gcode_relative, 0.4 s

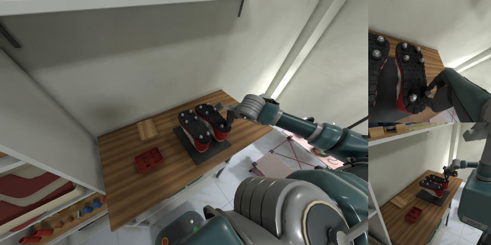R 367 -454 195, -1 0 -100, 78 -62 -1, 5, tips 15 31 124, 16 58 125, 7 45 63, -10 43 56, -22 41 51. Base. Head -30 49. Camera 118 -45 678, 57 -33 -76, -50 -87 0

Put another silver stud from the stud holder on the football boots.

G91 G1 X-1.2 Y-0.3 Z-2.2 A-0.1 B-0.2 C-12.4 S0.0
